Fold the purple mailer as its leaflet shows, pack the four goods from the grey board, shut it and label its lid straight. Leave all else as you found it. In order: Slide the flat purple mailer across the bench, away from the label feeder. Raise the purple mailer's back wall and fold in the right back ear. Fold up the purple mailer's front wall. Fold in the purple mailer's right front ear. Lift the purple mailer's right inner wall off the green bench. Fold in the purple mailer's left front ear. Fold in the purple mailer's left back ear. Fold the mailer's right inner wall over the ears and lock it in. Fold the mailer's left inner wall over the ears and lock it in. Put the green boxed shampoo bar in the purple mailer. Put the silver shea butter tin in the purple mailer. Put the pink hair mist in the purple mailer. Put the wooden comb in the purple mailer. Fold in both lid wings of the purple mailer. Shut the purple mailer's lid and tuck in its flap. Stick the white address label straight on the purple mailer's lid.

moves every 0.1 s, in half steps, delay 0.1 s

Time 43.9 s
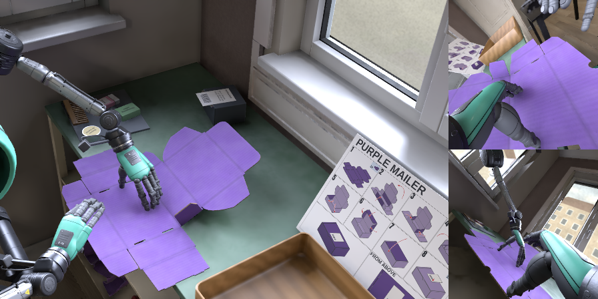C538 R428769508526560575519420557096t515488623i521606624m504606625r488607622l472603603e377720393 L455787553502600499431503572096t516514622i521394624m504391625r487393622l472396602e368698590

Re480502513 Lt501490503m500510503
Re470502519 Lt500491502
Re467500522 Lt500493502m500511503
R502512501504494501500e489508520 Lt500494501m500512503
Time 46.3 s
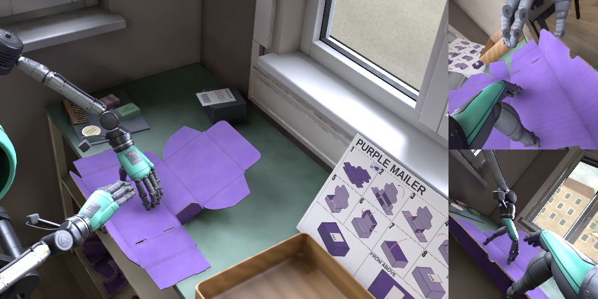C538 R446765523538574556541432561096t514486622i521606624m504606625r488607622l472603603e380730408 L455787553503600499430503571096t515512623i521394624m504395625r487393622l472396602e368698590

R553490535484536512500t501508502
R559502541483532516500e557534559 Lm502513503
R566516547483526518500t502508502e590534559 Lm502511503
R566536547485520517500t504507502e603526555 Lm502509503
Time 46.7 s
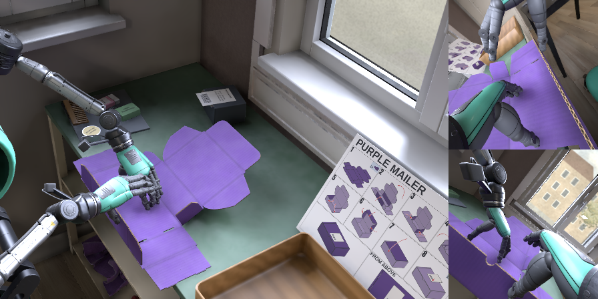C538 R456765529541582540559443557096t511487622i521606624m504606625r488607622l472603603e385735416 L455787553503600499430503571096t515511623i521394624m504399625r487393622l472396602e368698590

R561554543488514513500t505505501e597516549 Lm501508502
R546552531491508510500t507504501e567508537 Lm501506502
R525532515t508504501 Lm501505502
R501510498503498497500t510506502 Lm502504502
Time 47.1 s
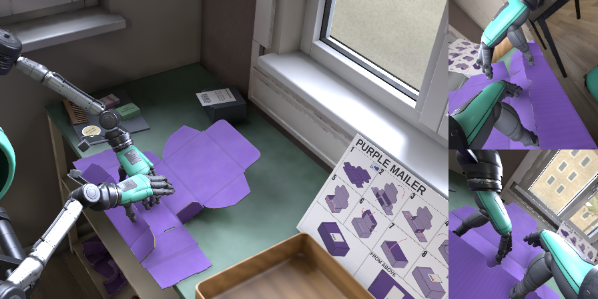C538 R465771535536589529569454557096t509486621i521606624m504606625r488607622l472603603e404739426 L455786553503600499430503571096t514510623i521394624m504400626r487393622l472396602e367698590

R476478481509494488500t511505502 Lt502498500m502502502
R455462461515488483500t511504502 Lm502501502
R442466437519482482500t508503501 Lm501500502
R447486420517474484500e468454382 Lt501496501m500499502
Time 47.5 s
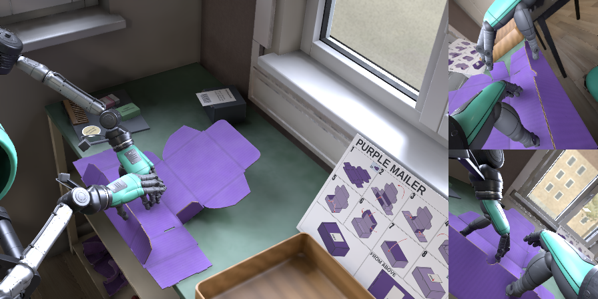C538 R457765528540583538560445558096t521490623i521606624m504606625r488607622l472603603e399736413 L455786554503600499430503572096t515510623i521394624m505399626r487393622l472396602e367698591

R458504410511468489500 Lt501497501m500498501
R474512427508470494500t496498500 Lm500497501
R489512462t494496500 Lt502497501m500496501
R498506491 Lm500495501
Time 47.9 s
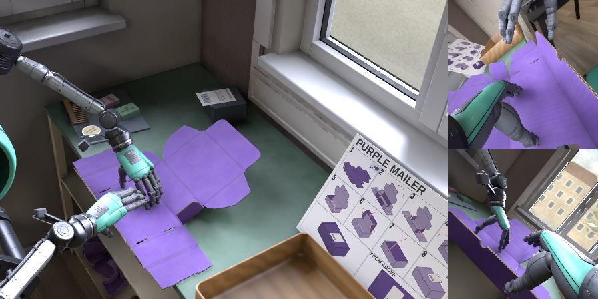C538 R451766514537579550546438564096t520490623i521606624m504606625r488607622l472603603e396727396 L455786553503600499430503572096t515510623i521394624m505399626r487393622l472396602e367698591

Rt497499500 Lm500493500
Lm500493500
Rt499500500 Lt503498501m500492500
Lm500491500
R502504501 Lm499490500
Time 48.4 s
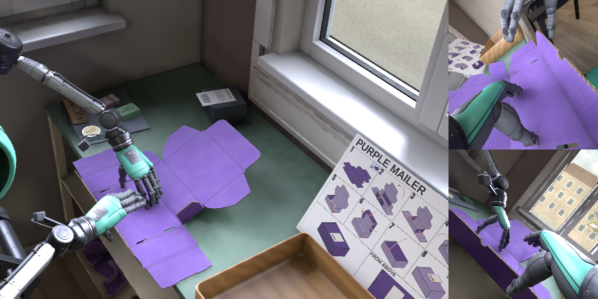C538 R450766514536579550546438564096t515488623i521606624m504606625r488607622l472603603e395726395 L454786554503600499430503572096t515509623i521394624m505398626r487393622l472396602e367698591

Lm499489500
Lt503499500
Lm499488499
Lm499490499
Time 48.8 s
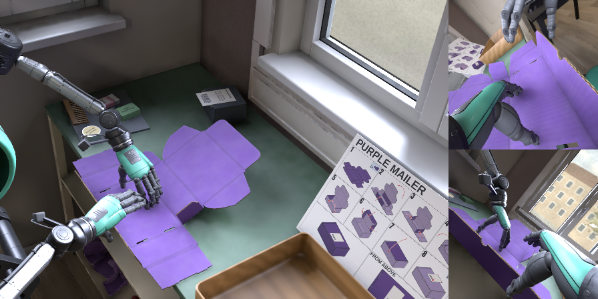C538 R450767514536579550546438564096t515488623i521606624m504606625r488607622l472603603e395726395 L454786554503600499430503572096t515509623i521394624m504394626r487393622l472396602e367698591

hold
Lt503499500
Lm500498500
Lt504498500m499500500
Lt504498501m500501500
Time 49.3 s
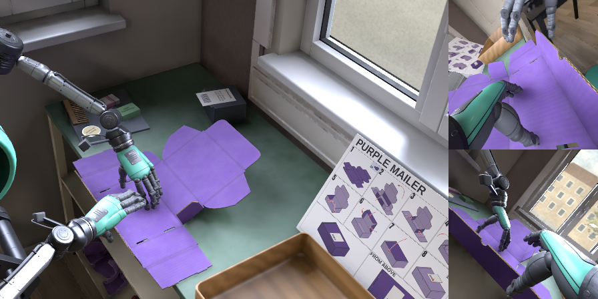C538 R450767514536579550546438564096t515488623i521606624m504606625r488607622l472603603e395726395 L454787554502600500431501572096t515510623i521394624m504388625r487393622l472396602e368697590

Lm500502501
Lm500503501
R502500501 Lm500504501
hold
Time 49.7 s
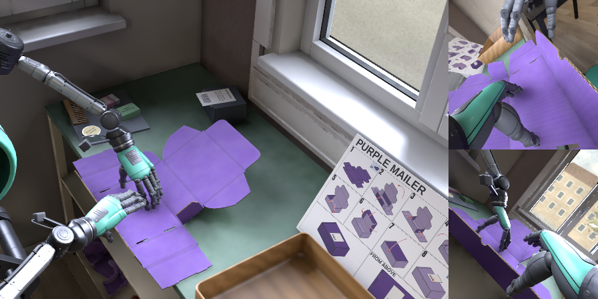C538 R450766513536579550546438564096t515488623i521606624m504606625r488607622l472603603e395726395 L455787553501600500431501572096t515511623i521394624m504389624r487393622l472396602e368697590

Lm500505502
Lt504497500m500506502
Lm500507503
Lm500508503
Lt505498501m500509503
Lt504498501m500510503
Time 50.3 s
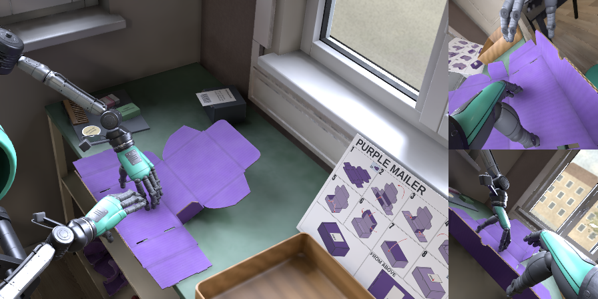C538 R450766514536579550546438564096t515488623i521606624m504606625r488607622l472603603e395726395 L455787553502600500431502572096t515511622i521394624m504389624r487393622l472396602e368698590

Lm500511503
hold
Lm500511503
Lm500512502
R506504491500498500500t500504501i500492501m500496500r500496500l500497502
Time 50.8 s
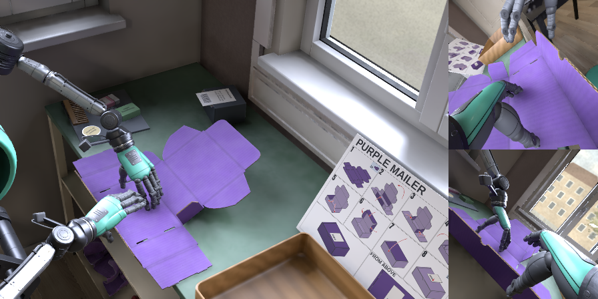C538 R450766513536579550546438564096t515488623i521606624m504606625r488607622l472603603e395726395 L455787553502600499431502572096t515512622i521394624m504390625r487393622l472396602e368698590

R519514462501492498500t500509501i500487501m500491500r500490500l500492504 Lm500513502
R530524435501488498500t500511501i500486501m500488500r500489500l500490505 Lt504496501m500513502
R529528429501488498500t500512500i500495500m500488500r500489500l500496502 Lm500514503
R532520449500490500500t500505500i500496500m500495500r500496500l500497501
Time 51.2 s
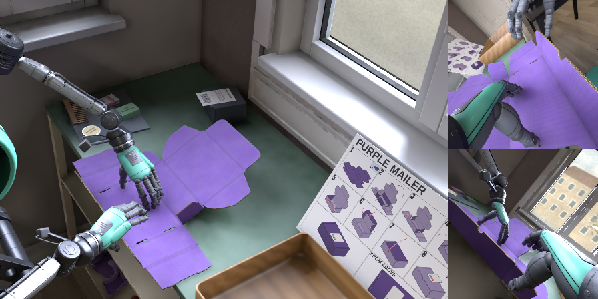C538 R454770505534578552542438566080t515498624i521591625m504596625r488596622l472594608e393723392 L455787553502600499431502572096t515512622i521394624m504391625r487393622l472396602e368698590

R546498492497490503500t500504500i500498500m500496500r500496500l500498501 Lm501515503
R560478531495494505500t500506500i500496500r500497500 Lm501516503
R560474553492504506500t500501500i500499500m500499500r500500499
R545480564488516507500t500501500i500501500m500499500r500499500l500498501e644484528 Lm501517502
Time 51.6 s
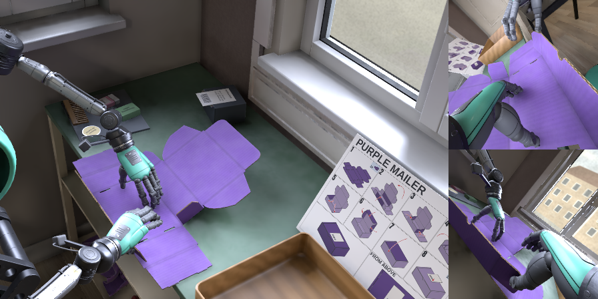C538 R464769504530580552539440569070t516504624i521588625m504590625r488591622l472592608e406720387 L455787553502600499431502572096t516511623i521394624m504391625r487393622l472396602e368698590

R521486568485524508500t499501500i500501500r500499500l500499500 Lt503497500
R499494566485528510500t499503500l500501500 Lm501517502
R475504562486530513500t500504501l500501500 Lt502496501
R459512551486530513500t502504501l500501500 Lt503495501
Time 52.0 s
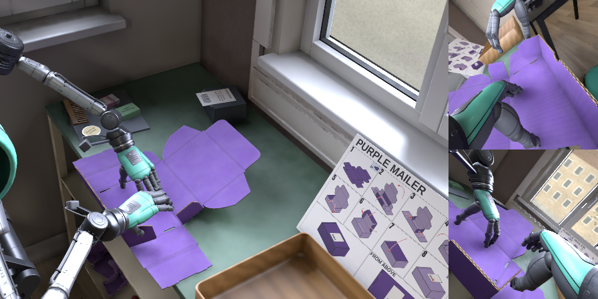C538 R467767516532586539555450567072t513502624i521589625m504590625r488590622l472591608e427721396 L455787553502600499431502572096t516512622i521394624m504393625r487393622l472396602e368698590

R441520534488530513500 Lt502495501m500515503
R440522517491528510500t503502500e446542548
R461516506495518505500
R489498501 Lm501513503
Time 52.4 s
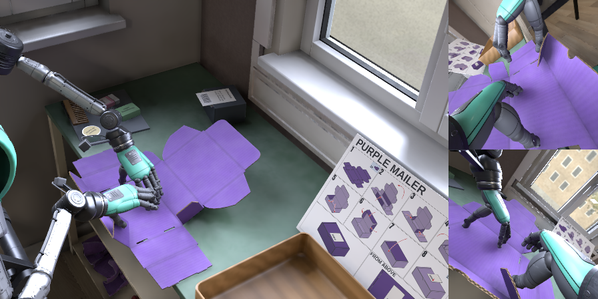C538 R456771522532591526571459558067t514507625i521589625m504590625r488590622l472592608e418732409 L455787553503600499431503572096t516512622i521394624m504395625r487393622l472396602e368698590

R507470498t502498500
R514446495
R514436495t501497500
R513442497 Lm501512502
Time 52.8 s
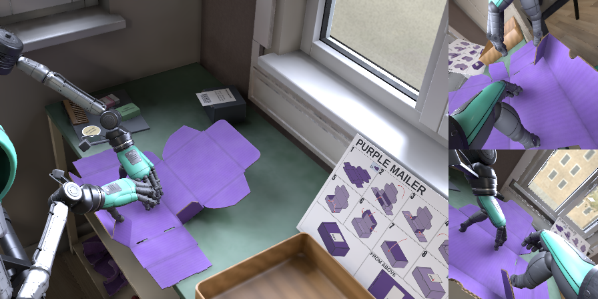C538 R457763521532591525571459557068t516506625i521589625m504590625r488590622l472592608e418732409 L455787553503600499431503572096t516511622i521394624m504395626r487393622l472396602e368698590

R509466498 Lt501496501
Rt499499500 Lm501511502
hold
Rt499500500
